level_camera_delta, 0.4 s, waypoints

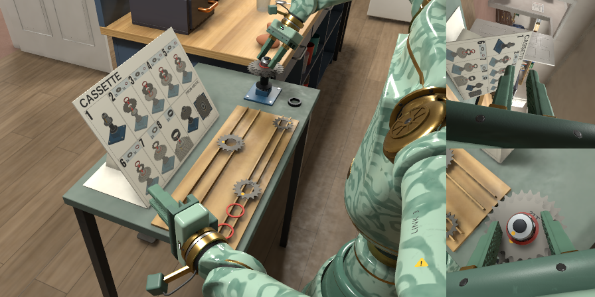R 144 606 1155, -54 78 -31, -49 0 87, 53. L -106 505 470, -62 1 79, 0 -100 1, 17. Base. Camera 734, 1 64 77, 100 -1 0

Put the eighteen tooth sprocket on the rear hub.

R505481502500499500500 L500500500 B500500500
